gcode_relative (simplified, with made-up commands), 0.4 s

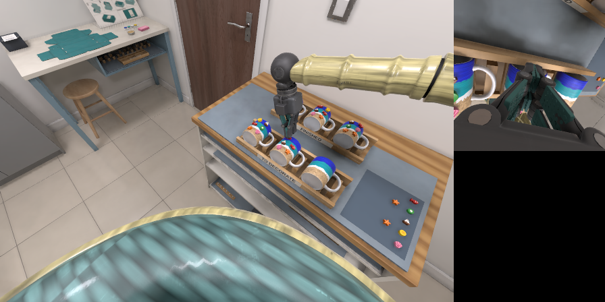R 655 83 925, -9 -37 -93, -21 -90 38, 0. Base. Camera 115 38 1438, 52 31 -80, 52 -86 0

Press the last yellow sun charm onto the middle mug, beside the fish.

G91 G1 X-12.7 Y-47.3 Z24.5 A4.0 B-1.2 C0.0 S34.0
M100 (base) 0.1 0.0 0.0
